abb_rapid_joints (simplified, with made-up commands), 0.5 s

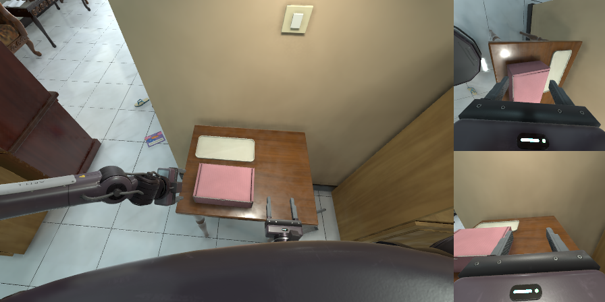R joints -39 8 -21 89 39 31 17, 339 -224 916, 98 -19 -11, -19 -98 1, 70. L joints 65 52 -111 110 -20 -32 20, 434 119 944, 41 -30 -86, 86 -18 47, 85. Torso joints 925. Base. Camera 122 -8 1622, 54 -7 -84, -12 -99 0
T_ROB_R: MoveAbsJ [-38.9,8.0,-21.1,88.5,39.2,31.0,17.5], v10, fine, tool0;
T_ROB_R: g_MoveTo 70.1;
T_ROB_L: MoveAbsJ [65.1,52.3,-111.3,110.3,-20.0,-31.5,19.6], v10, fine, tool0;
T_ROB_L: g_MoveTo 84.9;
Set_torso [924.7];
Set_base [0.0,0.0,0.0];

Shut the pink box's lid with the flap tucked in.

Stop;
